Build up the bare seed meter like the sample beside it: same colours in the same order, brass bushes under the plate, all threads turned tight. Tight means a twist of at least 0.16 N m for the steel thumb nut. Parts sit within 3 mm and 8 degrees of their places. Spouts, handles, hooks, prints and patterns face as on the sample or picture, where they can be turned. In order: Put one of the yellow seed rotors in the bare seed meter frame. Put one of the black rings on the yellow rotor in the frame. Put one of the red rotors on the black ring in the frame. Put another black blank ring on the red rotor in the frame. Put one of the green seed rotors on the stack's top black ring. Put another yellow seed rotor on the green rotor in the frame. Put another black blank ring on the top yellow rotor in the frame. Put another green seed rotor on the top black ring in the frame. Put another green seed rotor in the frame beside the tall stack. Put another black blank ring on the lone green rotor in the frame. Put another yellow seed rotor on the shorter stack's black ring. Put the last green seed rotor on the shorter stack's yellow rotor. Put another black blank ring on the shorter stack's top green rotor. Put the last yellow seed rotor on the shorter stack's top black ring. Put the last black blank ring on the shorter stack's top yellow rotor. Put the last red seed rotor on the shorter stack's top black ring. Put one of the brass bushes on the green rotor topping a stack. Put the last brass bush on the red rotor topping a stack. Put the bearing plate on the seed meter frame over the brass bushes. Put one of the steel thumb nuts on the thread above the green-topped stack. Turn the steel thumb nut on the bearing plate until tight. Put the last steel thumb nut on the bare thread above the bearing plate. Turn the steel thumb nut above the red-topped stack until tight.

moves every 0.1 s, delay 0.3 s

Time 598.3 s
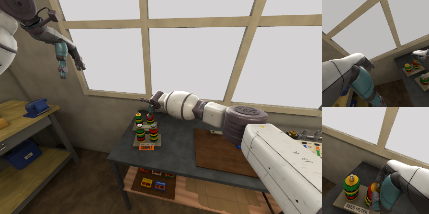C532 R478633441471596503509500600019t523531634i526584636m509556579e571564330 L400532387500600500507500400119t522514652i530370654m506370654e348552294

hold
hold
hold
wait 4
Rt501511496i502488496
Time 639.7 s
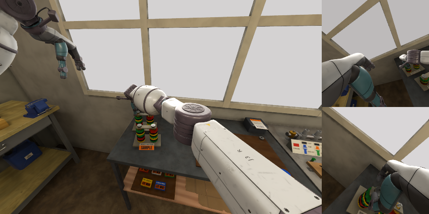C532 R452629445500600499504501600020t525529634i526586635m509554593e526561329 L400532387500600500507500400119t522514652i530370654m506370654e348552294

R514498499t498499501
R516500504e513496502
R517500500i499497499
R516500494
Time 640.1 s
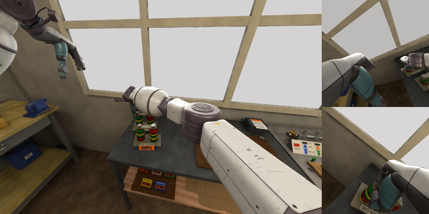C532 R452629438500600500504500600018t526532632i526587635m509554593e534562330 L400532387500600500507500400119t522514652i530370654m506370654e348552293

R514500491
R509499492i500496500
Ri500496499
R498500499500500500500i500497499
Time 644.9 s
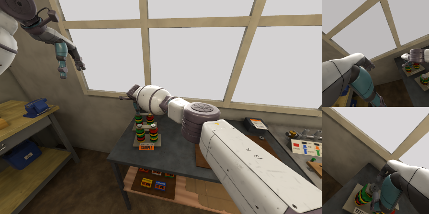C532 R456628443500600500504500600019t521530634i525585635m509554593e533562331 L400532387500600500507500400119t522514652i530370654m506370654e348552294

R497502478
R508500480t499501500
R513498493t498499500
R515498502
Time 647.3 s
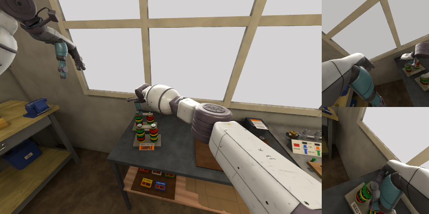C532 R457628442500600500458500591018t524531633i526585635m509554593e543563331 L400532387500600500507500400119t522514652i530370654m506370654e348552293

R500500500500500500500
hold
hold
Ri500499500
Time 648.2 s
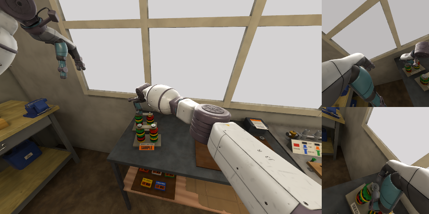C532 R456628442500600500454500589018t524531633i525584635m509554593e542564331 L400532387500600500507500400119t522514652i530370654m506370654e348552293

Rt500502500i500500499
Rt500499500i500498499
Rt500501499i500497498m500500497
Rm500499496
Rt500502499i501495499
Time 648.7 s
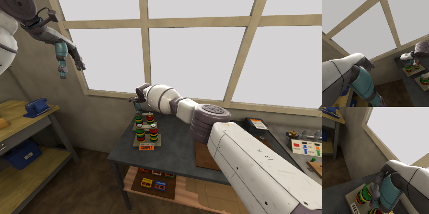C532 R456627442500600500454500589011t524535633i526579636m509554593e542564331 L400532387500600500507500400119t522514652i530370654m506370654e348552293

Rt500503499m500500496
Rm500500496
Rm500500496
Rm500500496
Rm500500496
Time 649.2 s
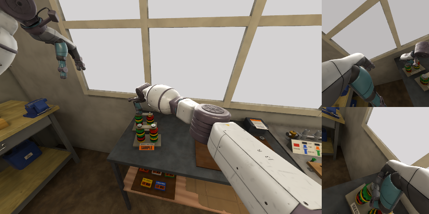C532 R456627442500600500454500589010t524536633i526579635m509554589e542564331 L400532387500600500507500400119t522514652i530370654m506370654e348552293

Rm500500496
hold
Rm500501497
hold
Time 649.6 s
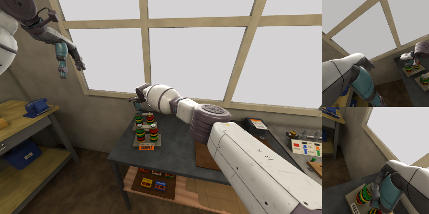C532 R456627442500600500454500589010t524536633i526578636m509554583e542564331 L400532387500600500507500400119t522514652i530370654m506370654e348552293

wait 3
Ri500498499m500500501
Rt500499500i500504500m500500503
Rt499497500i501505500m500500504
Rt495498500i506503500
Rt489500500i511499500m500500503
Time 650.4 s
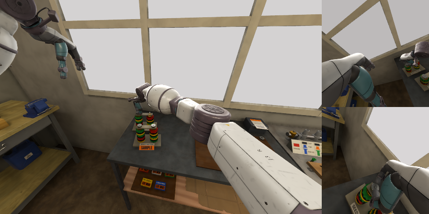C532 R456627442500600500454500589011t524536633i526578636m509555579e542564331 L400532387500600500507500400119t522514652i530370654m506370654e348552293

R500500500t485503500i514495500
Rt488505500i510494500m500500502
Rt494506500i504494500m500500502
Rt501507500i498493499
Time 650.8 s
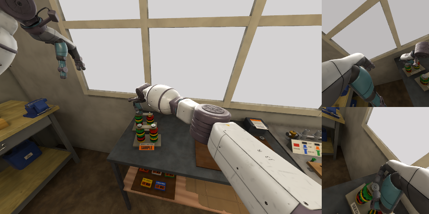C532 R456628442500600500454500589014t519534633i532582636m509555583e542564331 L400532387500600500507500400119t522514652i530370654m506370654e348552293

Rt505508499i496492498
Rt506505499i496494498m500500501
Ri496495498
Rt506502499i495496498m500500501
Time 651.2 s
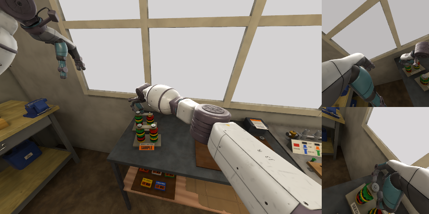C532 R456628442500600500454500589004t508540633i541575635m509555586e542564331 L400532387500600500507500400119t522514652i530370654m506370654e348552293

Rt507501499i494497498
Rt508501498i493497497
Rt509502498i493497497
Rt509502498i493496497
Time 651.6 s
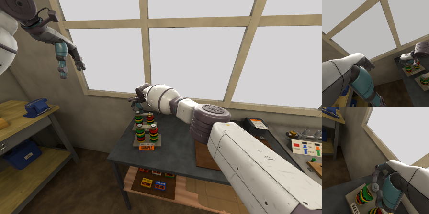C532 R456627442500600500454500589003t511541633i539575636m509555587e542564331 L400532387500600500507500400119t522514652i530370654m506370654e348552293

Rt508503498i494495497m500500501
Rt507504498
Rt504499500i498500499
Rt502498500i499503500
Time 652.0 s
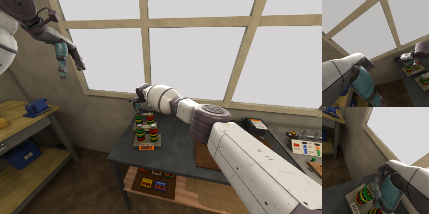C532 R456627442500600500454500589008t519538633i531578636m509555587e542564331 L400532387500600500507500400119t522514652i530370654m506370654e348552293

Rt501497500i500505500
Rt497497500i503504500
Rt491499500i509500500
Rt486502500i513496500
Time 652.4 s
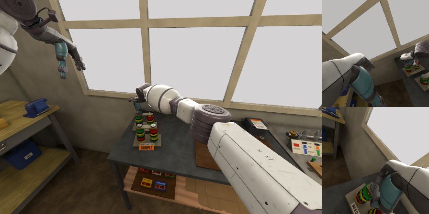C532 R456627442500600500454500589011t524536633i527579636m509555588e542564331 L400532387500600500507500400119t522514652i530370654m506370654e348552293

Rt486505500i512493500
Rt492506500i507493500
Rt499507499i501493499
Rt504508499i496493498
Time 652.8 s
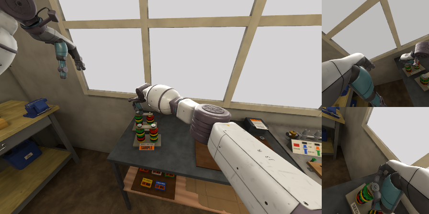C532 R456628442500600500454500589014t516534633i535582636m509555588e542564331 L400532387500600500507500400119t522514652i530370654m506370654e348552293

Rt505507499i495493498
Rt505503499i496495498
Rt506502499i496496498
Rt507501499i495497498
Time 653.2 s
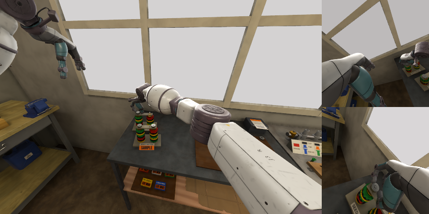C532 R456628442500600500454500589002t510542633i541574636m509555588e542564331 L400532387500600500507500400119t522514652i530370654m506370654e348552293

Rt508501498i494497497
Rt509502498i493497497
Rt509502498i493497497
Rt509503498i494496497
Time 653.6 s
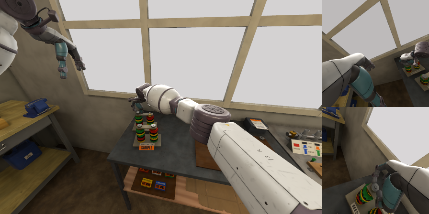C532 R456627442500600500454500589004t512540633i538575637m509555588e542564331 L400532387500600500507500400119t522514652i530370654m506370654e348552293

Rt508504498i495495497
hold
Rt503498500i498501500
Rt502497500i500504500
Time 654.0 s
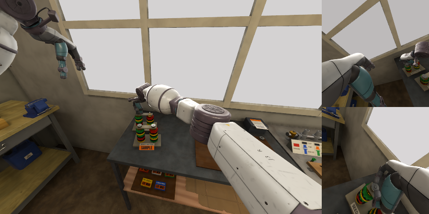C532 R456627442500600500454500589009t520537633i530579636m509555588e542564331 L400532387500600500507500400119t522514652i530370654m506370654e348552293

Rt500497500i502504500
R500501500t493498500i506502500
Rt487501500i511498500
Rt485504500i513494500
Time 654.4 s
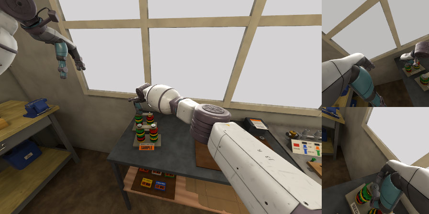C532 R456627442500600500454500589012t524535633i527580636m509555588e542564331 L400532387500600500507500400119t522514652i530370654m506370654e348552293

Rt489506500i509494500
Rt496506499i503493499
Rt503507499i498493498
Rt506508499i496492498
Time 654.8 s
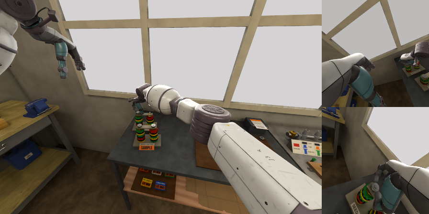C532 R456628442500600500454500589012t513535633i538580636m509555588e542564331 L400532387500600500507500400119t522514652i530370654m506370654e348552293

Rt506505499i496494498
Rt505503499i496496498
Rt506502499i495496498
Rt507501499i494497498
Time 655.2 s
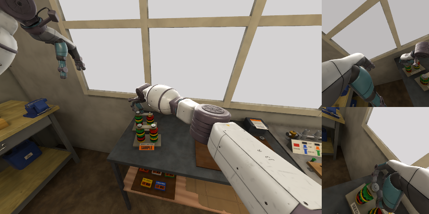C532 R456628442500600500454500589002t510542633i541574635m509555588e542564331 L400532387500600500507500400119t522514652i530370654m506370654e348552293

Rt509501498i493497497
Rt510502498i493497497
Rt509503498i493496497
Rt508503498i494495497
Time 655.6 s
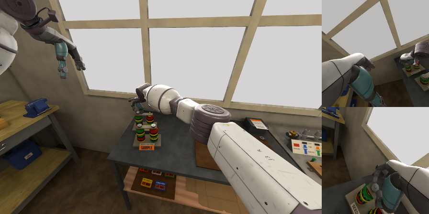C532 R456628442500600500454500589004t512540633i538575636m509555588e542564331 L400532387500600500507500400119t522514652i530370654m506370654e348552293

Rt507504498i496494498
Rt504499499i498500499
Rt502498499i500503499
Rt501497500i501504500
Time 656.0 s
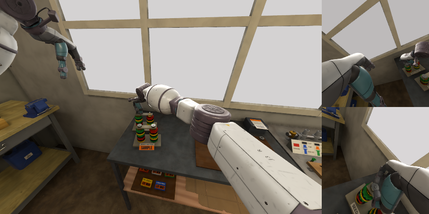C532 R456627442500600500454500589010t521537634i529579636m509555588e542564331 L400532387500600500507500400119t522514652i530370654m506370654e348552293

Rt496498500i504503500
Rt490500500i510499500
Rt485503500i513495500
Rt486505500i511494500
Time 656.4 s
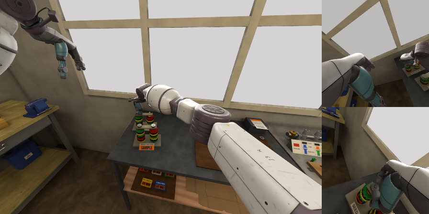C532 R456628442500600500454500589013t524534633i527581635m509555588e542564331 L400532387500600500507500400119t522514652i530370654m506370654e348552293

Rt493506500i505494500
Rt501507499i500493499
Rt505508499i496492498
Rt506505499
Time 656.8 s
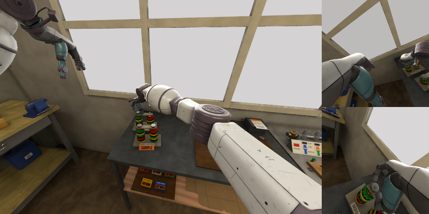C532 R456628442500600500454500589010t510536633i540578636m509555588e542564331 L400532387500600500507500400119t522514652i530370654m506370654e348552293

Ri496495498
Rt506502499i495496498
Rt507502499i494497498
Rt508501499i493497498
